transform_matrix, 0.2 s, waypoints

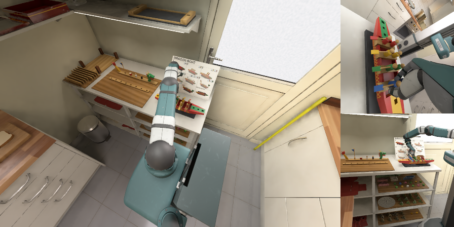R 253 -540 917, 23 11 -97, -63 77 -6, 12, tips 15 29 125, 15 67 125, 7 45 63. Base. Head -65 55. Camera -30 107 1671, 24 -52 -82, -91 -42 0
matrix: -0.742 -0.631 0.228 0.253 -0.624 0.774 0.109 -0.540 -0.245 -0.061 -0.968 0.917; gripper: 0.012; thumb: 0.015 0.029 0.125; index: 0.015 0.067 0.125; middle: 0.007 0.045 0.063
base: 0.000 0.000 0.000
head: -1.134 0.961

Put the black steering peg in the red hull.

matrix: -0.741 -0.633 0.225 0.253 -0.626 0.772 0.110 -0.540 -0.243 -0.060 -0.968 0.917; gripper: 0.014; thumb: 0.015 0.026 0.125; middle: 0.006 0.044 0.069
base: 0.000 0.000 -0.001
